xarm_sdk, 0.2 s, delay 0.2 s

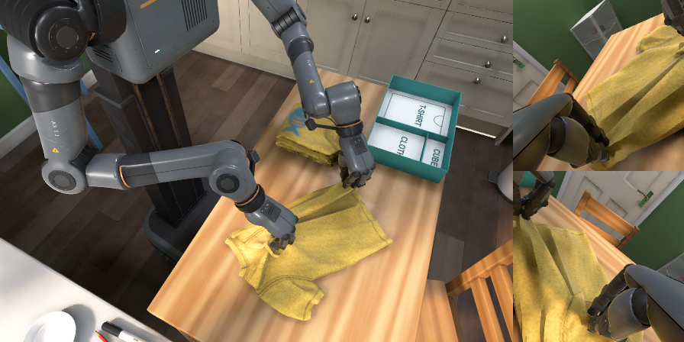R 476 -144 854, 1 0 -100, 99 11 1, 0, tips 16 38 124, 24 53 125, 6 53 125, -13 48 121. L 545 89 845, 2 -1 -100, -86 51 -2, 0, tips 16 -38 125, 24 -52 125, 6 -52 126, -13 -47 121. Base. Camera 626 -442 1541, -34 49 -80, 83 56 -1
right.set_servo_cartesian([475.6, -143.7, 854.1, 179.6, 0.0, 96.3])
right.set_gripper_position(0)
right.move_thumb(16.4, 37.8, 124.4)
right.move_index(24.0, 53.3, 125.5)
right.move_middle(5.6, 53.0, 125.4)
right.move_ring(-12.6, 47.6, 121.4)
left.set_servo_cartesian([545.3, 89.4, 845.2, -179.0, 0.1, -120.3])
left.set_gripper_position(0)
left.move_thumb(16.1, -37.8, 125.2)
left.move_index(23.9, -51.7, 125.3)
left.move_middle(5.6, -51.6, 125.6)
left.move_ring(-12.6, -47.2, 120.7)
base.move(0.0, 0.0, 0.0)

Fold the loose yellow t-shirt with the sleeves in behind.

right.set_servo_cartesian([481.2, -146.6, 834.0, 179.6, 0.0, 96.3])
right.move_thumb(18.3, 50.6, 120.5)
right.move_index(23.0, 45.7, 123.3)
right.move_middle(5.6, 48.9, 123.5)
right.move_ring(-12.6, 47.9, 121.4)
left.set_servo_cartesian([549.8, 86.6, 831.9, -179.0, 0.1, -120.4])
left.move_thumb(17.5, -53.8, 120.5)
left.move_index(22.9, -43.3, 122.3)
left.move_middle(5.6, -46.8, 123.0)
left.move_ring(-12.3, -47.2, 120.7)
base.move(0.2, 0.0, 0.0)
